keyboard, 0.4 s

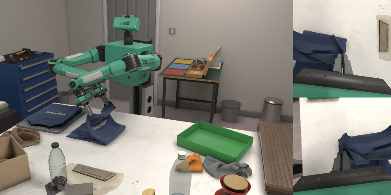R -257 700 1735, 55 80 -23, -41 2 -91, 4. L -335 698 1554, 45 87 -21, -41 -1 -91, 6. Base. Camera 1687, 1 35 94, 100 -2 0

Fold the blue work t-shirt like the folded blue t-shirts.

R> d39 r52 s19 i2 j5 x3 L> d40 r51 s17 i2 j4 z2
